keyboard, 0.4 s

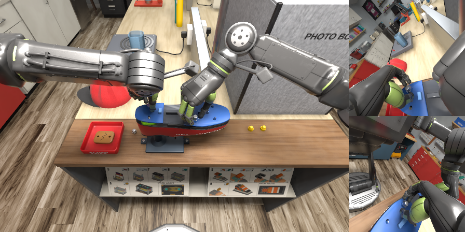R 61 381 314, -4 100 -3, -86 -4 -50, 23, tips 16 28 124, 24 66 126, 6 66 125, -10 40 66, -21 39 59. L -75 381 367, -1 100 3, 34 3 -94, 24, tips 15 -27 124, 24 -66 126, 6 -66 125, -10 -41 65, -22 -39 59. Base. Head 0 50. Camera 1386, 0 77 64, 100 0 0

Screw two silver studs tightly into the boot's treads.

R> x2 thumb 1 1 0 index 0 -3 0 middle 0 -2 0 L> a1 x2 thumb 0 -1 0 index 0 3 0 middle 0 2 0
